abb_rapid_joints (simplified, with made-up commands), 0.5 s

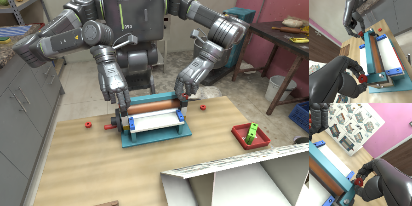R joints 70 39 -64 108 51 -83 49, 511 -122 1059, 0 0 -100, 98 21 0, 17, tips 16 33 123, 24 64 125, 6 67 125, -10 40 60, -21 40 54. L joints 74 36 -64 86 91 -72 -26, 518 101 1058, 0 1 -100, -32 95 1, 17, tips 16 -32 124, 23 -66 125, 6 -63 125, -10 -41 57, -21 -40 52. Torso joints 371. Base. Camera 966 -113 1429, -75 17 -64, 23 97 -1
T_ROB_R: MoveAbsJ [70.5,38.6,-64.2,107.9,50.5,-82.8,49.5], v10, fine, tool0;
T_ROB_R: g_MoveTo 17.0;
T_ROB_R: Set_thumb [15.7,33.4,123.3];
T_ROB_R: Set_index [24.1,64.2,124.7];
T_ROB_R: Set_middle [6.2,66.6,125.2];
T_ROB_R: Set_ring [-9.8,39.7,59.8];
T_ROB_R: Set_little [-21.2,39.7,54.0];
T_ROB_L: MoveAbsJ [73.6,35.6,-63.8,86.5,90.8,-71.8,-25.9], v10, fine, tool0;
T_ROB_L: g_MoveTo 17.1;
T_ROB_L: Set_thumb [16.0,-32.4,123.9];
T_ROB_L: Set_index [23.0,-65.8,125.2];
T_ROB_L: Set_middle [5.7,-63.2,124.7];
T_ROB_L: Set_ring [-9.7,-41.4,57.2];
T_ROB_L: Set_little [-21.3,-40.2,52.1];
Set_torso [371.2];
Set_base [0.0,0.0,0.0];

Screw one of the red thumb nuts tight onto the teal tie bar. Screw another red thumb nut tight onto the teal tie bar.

T_ROB_R: MoveAbsJ [72.4,34.4,-66.9,108.2,43.7,-94.6,68.5], v40, fine, tool0;
T_ROB_R: g_MoveTo 2.4;
T_ROB_R: Set_thumb [16.1,49.1,118.4];
T_ROB_R: Set_index [22.6,56.6,122.6];
T_ROB_R: Set_middle [5.7,57.4,122.0];
T_ROB_R: Set_ring [-9.8,40.7,56.8];
T_ROB_R: Set_little [-21.2,40.7,52.0];
T_ROB_L: MoveAbsJ [74.4,31.5,-62.4,77.2,99.7,-80.0,-48.6], v80, fine, tool0;
T_ROB_L: g_MoveTo 2.7;
T_ROB_L: Set_thumb [14.7,-41.1,120.9];
T_ROB_L: Set_index [23.0,-59.6,123.2];
T_ROB_L: Set_middle [5.7,-58.2,122.7];
T_ROB_L: Set_ring [-10.7,-42.8,55.9];
T_ROB_L: Set_little [-21.2,-40.9,51.5];
Set_base [-0.1,0.0,0.0];
